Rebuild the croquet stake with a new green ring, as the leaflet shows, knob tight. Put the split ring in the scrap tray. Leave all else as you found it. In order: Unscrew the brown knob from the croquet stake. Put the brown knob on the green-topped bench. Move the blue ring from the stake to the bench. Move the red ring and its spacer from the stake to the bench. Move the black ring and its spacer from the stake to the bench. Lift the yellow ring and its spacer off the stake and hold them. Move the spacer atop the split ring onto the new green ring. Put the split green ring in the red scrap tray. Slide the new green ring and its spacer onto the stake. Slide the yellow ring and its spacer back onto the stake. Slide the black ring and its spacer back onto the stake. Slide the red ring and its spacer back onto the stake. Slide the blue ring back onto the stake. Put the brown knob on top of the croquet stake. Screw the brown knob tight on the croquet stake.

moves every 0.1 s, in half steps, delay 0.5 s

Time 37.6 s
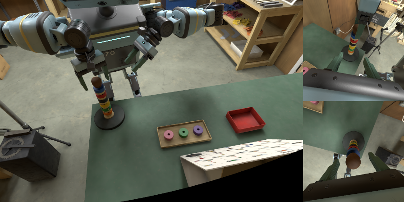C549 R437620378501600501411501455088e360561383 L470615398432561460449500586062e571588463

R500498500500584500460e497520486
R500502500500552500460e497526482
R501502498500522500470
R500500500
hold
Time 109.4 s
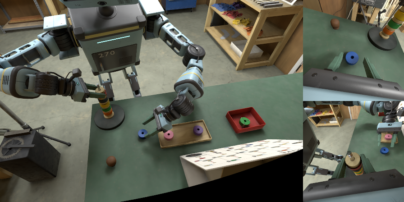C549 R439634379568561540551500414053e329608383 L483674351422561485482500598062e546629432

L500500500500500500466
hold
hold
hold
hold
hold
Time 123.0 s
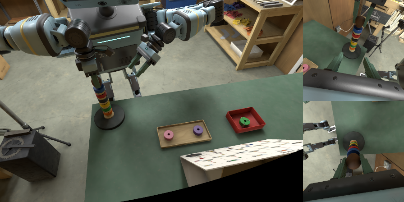C549 R437620378501600501523501403038e360569378 L473623399433562460449501586062e572585467

R499504502501620503500e508468521
R499504502502620501500
R499504502500620500500e507464526
R499504502499618502500
R499504502502618501500e509474520
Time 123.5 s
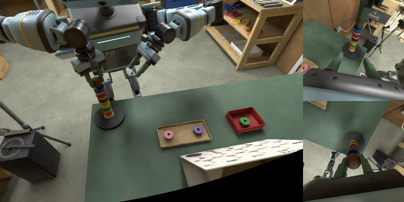C549 R437620378501600500423501436038e360561383 L473623399433562460449501586062e572585467

R499504502502614501500e504490509
R499504502502602501500e503498502
R499504502500564500500
hold
hold
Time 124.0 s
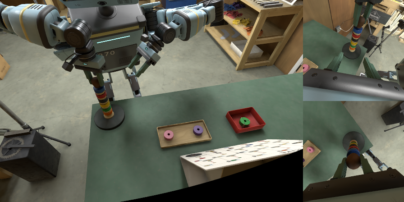C549 R437620378501600500409501540038e362552389 L473623399433562460449501586062e572585467

hold
R500500500500500500500
hold
hold
hold
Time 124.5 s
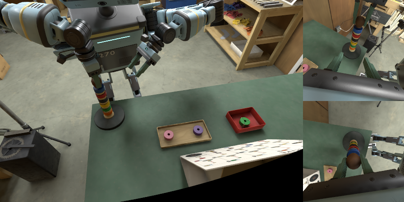C549 R437620378501600500448500585038e362550391 L473623399433562460449501586062e572585467

R500502500502486501540e498514487
R499502502501468503540e492534471
R499502502500434500540e487562452
R500502500500400500532
R499502497500384500500
R501500498500382500500
R502500501500382500500
R500500500500382500500
R500500500500382500500e498526487
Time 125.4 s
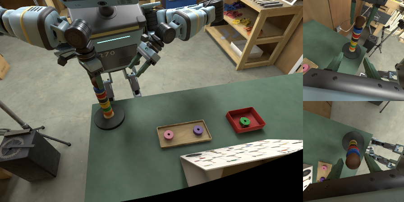C549 R437621378501600501421500562078e360560383 L473623399433562460449501586062e572585467

R500500500500382500500
R500500500500382500500
R500500500500382500500e501526487
R500502500500382500500
R500500500500382500500e504520490
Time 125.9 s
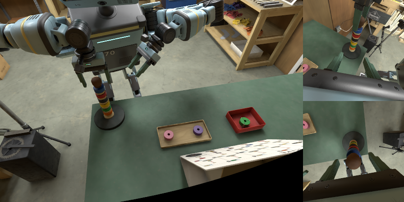C549 R437621378500600500409500458089e360569378 L473623399433562460449501586062e572585467

R500500500502382501500
R501500498500382500500
R501502498500380500500e504524490
R500500500500380500500
R500500500500382500500
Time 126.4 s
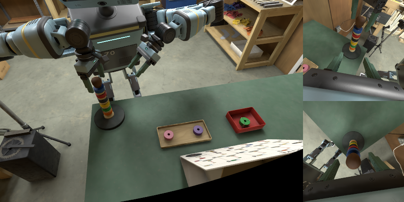C549 R437621378501600500496500400089e360576375 L473623399433562460449501586062e572585467

R500500500500382500500e507520493
R500500500500382500500
R500500500500382500500
R500502500500382500500e509520494
R500500500500386500460e504508498
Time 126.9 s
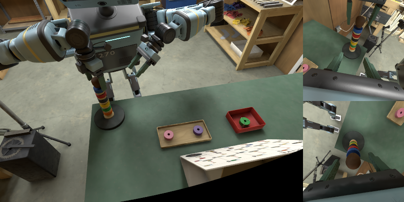C549 R437621378501600500582500442089e361581373 L473623399433562460449501586062e572585467

R500500500499398502460e500484504
R500500500499418502460e492470509
R500500500500454500461
R500500500500484500500
hold
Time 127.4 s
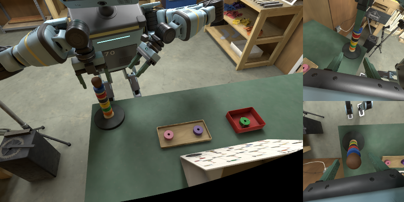C549 R437621378501600501583499556088e363587370 L473623399433562460449501586062e572585467

hold
hold
hold
R498500499500546500500
R498500499500590500500e493480507
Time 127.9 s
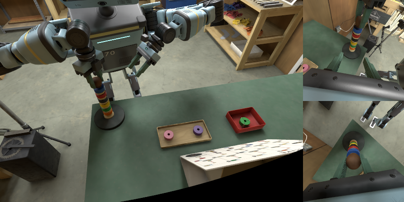C549 R437621378500600501547499588038e362584372 L473623399433562460449501586062e572585467

R498500499500612500500
R498500499500618500500
R498500499500620500500e494476510
R498500499500620500500
R498500499500620500500e497472512
R498500499500622500500
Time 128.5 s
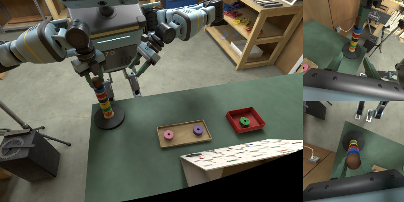C549 R437621378501600501585499553038e361581373 L473623399433562460449501586062e572585467

R500500500500622500500e497472512
R500500500500620500500
R500500500500620500500e498470515
R500500500500620500500
R498500499500618500500
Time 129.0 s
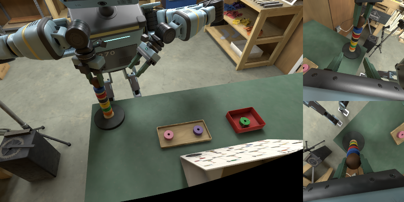C549 R437621378501600501590500457038e360576375 L473623399433562460449501586062e572585467

R498500499500618500500e499472516
R501500498500620500500
R501500498500620500500e503468518
R499500497500620500500
R498500499500620500500e502466523
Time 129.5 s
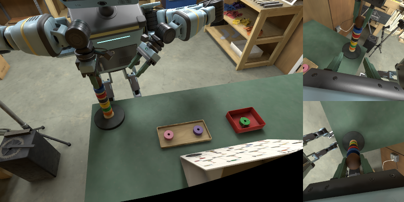C549 R437621378501600501491501400038e360568379 L473623399433562460449501586062e572585467

R498500499500620500500
R498500499500618500500
R498500499500618500500e509464527
R498500499500618500500
R498500499499614502500e502496504
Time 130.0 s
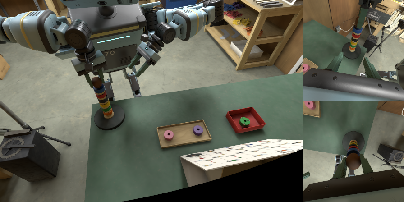C549 R437621378501600501411501455038e360561383 L473623399433562460449501586062e572585467

R498500499499602502500e494528480
R498500499500566500500
hold
hold
hold
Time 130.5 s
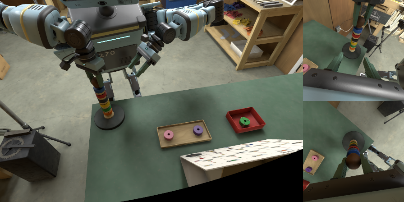C549 R437621378500600500425500566038e362552389 L473623399433562460449501586062e572585467

R498500499500488500540e497518486
R498500499500470500540
R500502500500434500540
R500500500500400500500
R502500501500384500500
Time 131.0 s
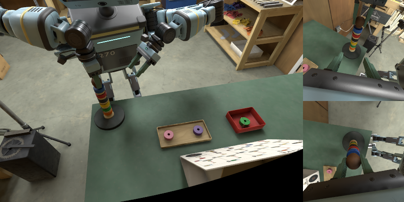C549 R437621378501600501448500585038e361555387 L473623399433562460449501586062e572585467

R501500498500382500500e499528483
R500500500500382500500
R500500500500382500500
R500502500500380500500e501528484
R500502500500382500500
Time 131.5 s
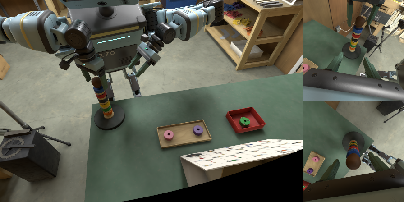C549 R437621378501600500410500543088e360561383 L473623399433562460449501586062e572585467

R500500500500382500500
R500500500500382500500e502522489
R500500500500382500500
R500500500500382500500
R500500500502382501500
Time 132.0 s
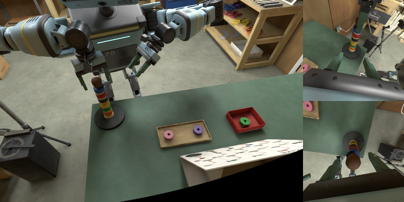C549 R437621378501600500421501439088e360569378 L473623399433562460449501586062e572585467

R500500500500382500500e505520492
R500500500500382500500
R500500500500382500500
R500500500500382500500e505522492
R500500500500382500500
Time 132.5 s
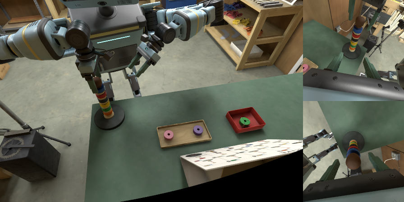C549 R437621378501600500518500402088e360576375 L473623399433562460449501586062e572585467

R500500500500380500500
R502502501500382500500e507522493
R500500500500382500500
R500500500500384500460e507510497
R500502500500400500460e498490503
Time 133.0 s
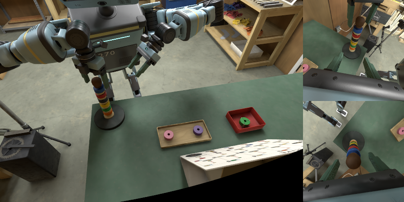C549 R437621378501600500596499471088e361582372 L473623399433562460449501586062e572585467

R500500500500420500460
R500498500500452500460
R500500500500482500469
hold
hold
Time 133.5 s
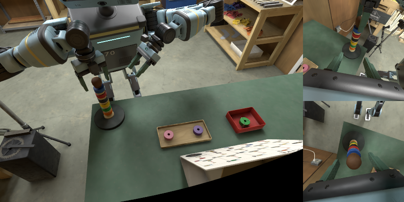C549 R437621378501600501564499576074e363587371 L473623399433562460449501586062e572585467

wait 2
R498502499499546502500e491466511
R498502499499590502500
R498502499499612502500e493466512
R498502499499618502500
R498502499499622502500e495472511
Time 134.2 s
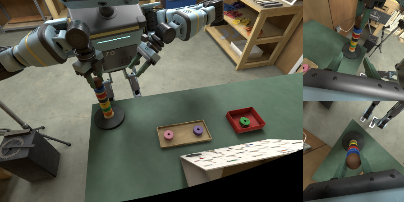C549 R437621378501600501547499589038e363587371 L473623399433562460449501586062e572585467

R498502499500620500500
R498502499502620501500e498474511
R498502499502618501500
R500502500500612500500
R500502500499608502500
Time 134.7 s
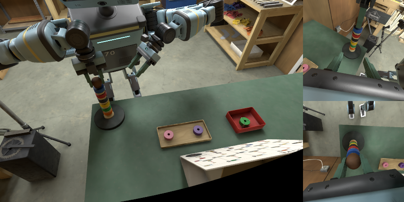C549 R437621378501600501595499532038e361580373 L473623399433562460449501586062e572585467

R500502500502610501500
R500502500500614500500
R500502500500618500500e499476513
R500502500500620500500
R500502500500620500500e499470516
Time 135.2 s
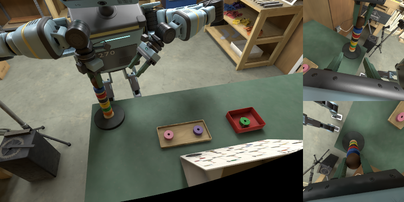C549 R437621378501600500573500431038e360573376 L473623399433562460449501586062e572585467

R499502497500620500500
R499502497500618500500
R499502497500618500500e503470518
R499502497500620500500
R498502499500620500500e504466524
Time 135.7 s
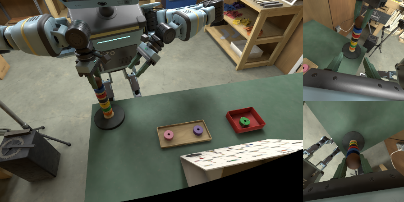C549 R437621378501600500475500403038e360568379 L473623399433562460449501586062e572585467

R498502499500620500500
R498502499500620500500
R498502499500614500500e504488509
R498502499500606500500e497514489
R498502499500578500500
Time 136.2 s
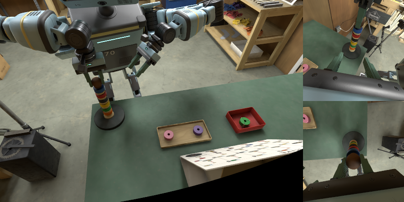C549 R437621378501600500402501479038e360560383 L473623399433562460449501586062e572585467

R498502499500536500500e499508494
hold
hold
R498502499500498500540
R498502499500486500540e497514489
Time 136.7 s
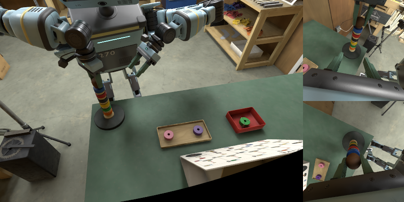C549 R437621378501600501435500576038e361556386 L473623399433562460449501586062e572585467

R500500500500470500540
R501498498500434500500
R501498498500400500500
R500500500500384500500
R500500500500382500500
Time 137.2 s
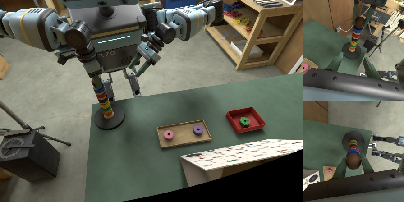C549 R437621378501600501448500585048e361557386 L473623399433562460449501586062e572585467

R500500500500382500500e500526486
R500500500500382500500
R500500500500382500500
R500502500500382500500e501526487
R500502500500382500500
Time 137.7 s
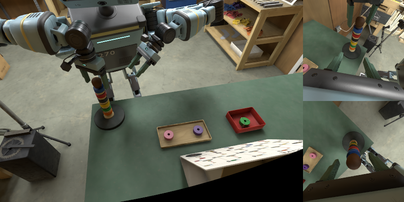C549 R437621378500600501403500522088e360566380 L473623399433562460449501586062e572585467

R500500500500382500500
R500500500500382500500e502524489
R500500500500382500500
R500500500500382500500e504522490
R500500500502382501500
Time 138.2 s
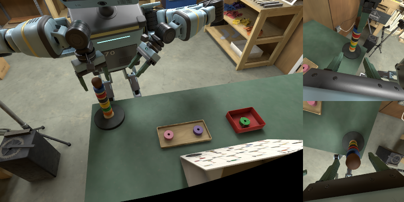C549 R437621378500600500428500431088e360571377 L473623399433562460449501586062e572585467

R500500500502380501500e508522491
R500502500500382500500
R500500500500382500500e503522492
R500500500500382500500
R500500500500382500500e504520493
